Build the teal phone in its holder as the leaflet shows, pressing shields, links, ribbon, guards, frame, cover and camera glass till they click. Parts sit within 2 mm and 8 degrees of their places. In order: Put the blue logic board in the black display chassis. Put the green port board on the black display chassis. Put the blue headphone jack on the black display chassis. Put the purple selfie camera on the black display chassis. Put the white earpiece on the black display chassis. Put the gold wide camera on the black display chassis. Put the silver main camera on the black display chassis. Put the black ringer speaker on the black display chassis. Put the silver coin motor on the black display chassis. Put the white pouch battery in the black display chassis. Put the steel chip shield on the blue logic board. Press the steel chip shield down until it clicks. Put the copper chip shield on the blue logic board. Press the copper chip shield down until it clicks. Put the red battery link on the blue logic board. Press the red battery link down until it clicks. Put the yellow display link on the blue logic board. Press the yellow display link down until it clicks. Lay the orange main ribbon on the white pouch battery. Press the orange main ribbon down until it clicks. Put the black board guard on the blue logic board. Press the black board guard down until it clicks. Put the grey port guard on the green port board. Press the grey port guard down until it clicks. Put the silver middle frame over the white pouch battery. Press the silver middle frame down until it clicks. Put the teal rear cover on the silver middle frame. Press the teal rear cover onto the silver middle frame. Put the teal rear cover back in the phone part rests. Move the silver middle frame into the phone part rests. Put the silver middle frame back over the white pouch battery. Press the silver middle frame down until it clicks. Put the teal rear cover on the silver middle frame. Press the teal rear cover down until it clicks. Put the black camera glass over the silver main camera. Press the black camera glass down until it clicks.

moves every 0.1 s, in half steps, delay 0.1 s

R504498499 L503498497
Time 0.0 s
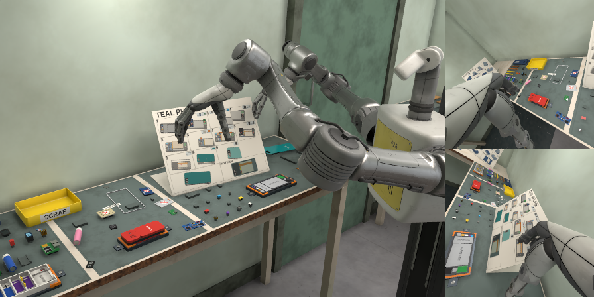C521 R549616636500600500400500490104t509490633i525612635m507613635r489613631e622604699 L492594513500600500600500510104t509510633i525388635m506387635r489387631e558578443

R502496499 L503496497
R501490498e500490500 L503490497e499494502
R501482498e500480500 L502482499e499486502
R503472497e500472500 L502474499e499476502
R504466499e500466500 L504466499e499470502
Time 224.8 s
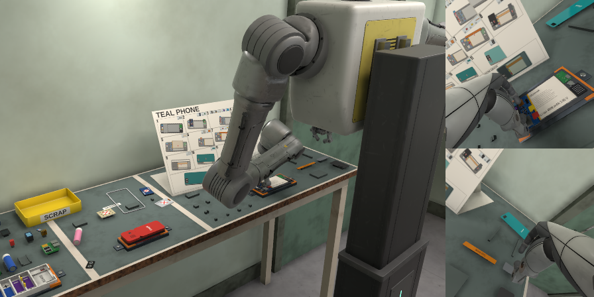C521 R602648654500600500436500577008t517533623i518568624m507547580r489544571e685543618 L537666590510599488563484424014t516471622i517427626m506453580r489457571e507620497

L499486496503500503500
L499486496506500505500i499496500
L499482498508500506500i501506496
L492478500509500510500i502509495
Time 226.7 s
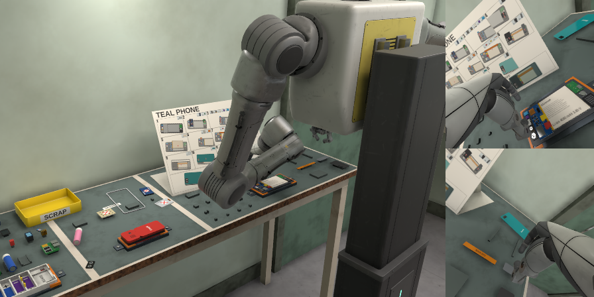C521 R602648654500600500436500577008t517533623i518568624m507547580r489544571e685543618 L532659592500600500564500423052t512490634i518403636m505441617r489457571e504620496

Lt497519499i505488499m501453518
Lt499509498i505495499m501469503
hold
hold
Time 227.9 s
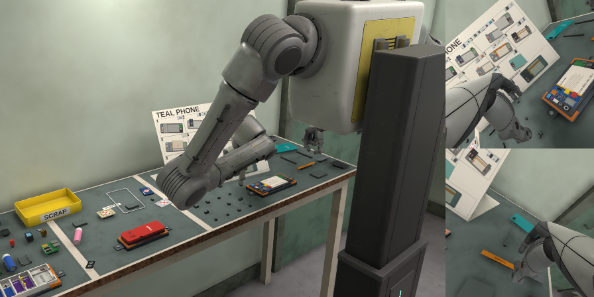C521 R591657645493600496442500582008t517533623i518568624m507547580r489544571e683559616 L512654578500600500532500405069t512491634i525406635m506407635r489457571e476610477

L425492446500540500500t500495500i500502500
R499500496 L425492446499540498500t501477498i499511500m500511499r500500498
L424492444499542498500t500499500i500502500m500501500r500500501
L424492444499542498500t499505500r500500501
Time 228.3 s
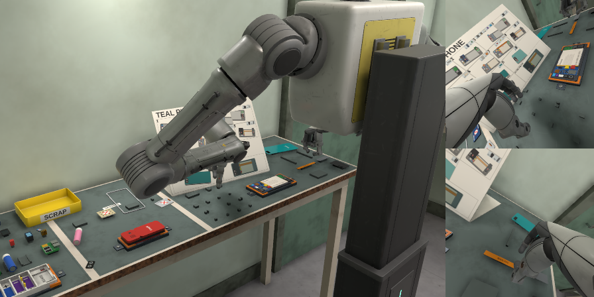C521 R591658645493600495443500582008t517533623i518568624m507547580r489544571e683560616 L497652567500600500503500400047t514477633i525413636m506414635r489457570e457593463

L425492446499540498500
L425492446499540498500e433386466
L427494445500540500500e437378479
L424494444500540500500e443374492
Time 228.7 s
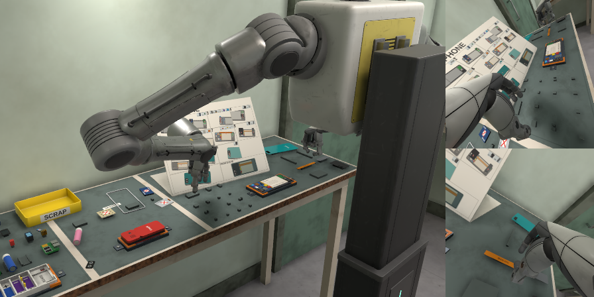C521 R591658645493600495443500582008t517533623i518568624m507547580r489544571e683560616 L481651556500600500474500404063t512489634i525409635m506410635r489457572e443571455

L424494444498540499500e448370508
L427492447498540499500e453366531
L439492458499532498500
L450496467500526500500
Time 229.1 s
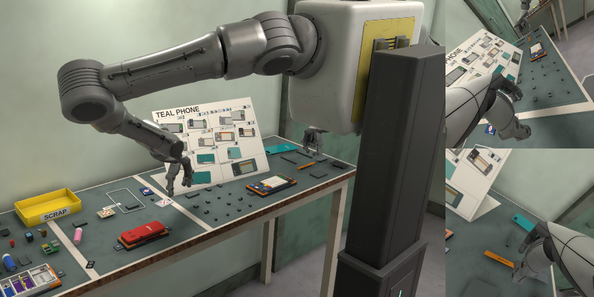C521 R591658645493600495443500582008t517533623i518568624m507547580r489544571e683560616 L467649546500600501449501414063t512489634i525409635m506410635r489457572e434546459

L464498471498522499500
L467498473498520499500
L460496472498518501500
L452494473497518505500e504416616
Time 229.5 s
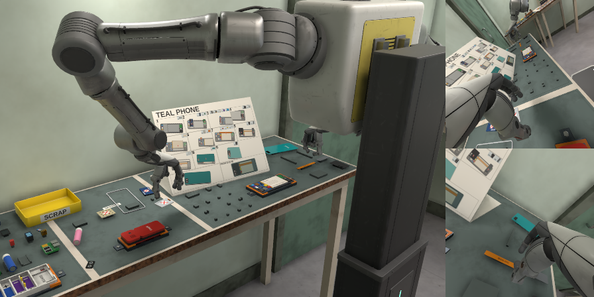C521 R591658645493600495443500582008t517533623i518568624m507547580r489544571e683560615 L460649541502600502437502422063t512489634i525409635m506410635r489457572e431525478

L456494474497520503500e504462555
L466496471498522501500e501494502
L470498469498520501500e499506490
L475500472498514501500e499510490
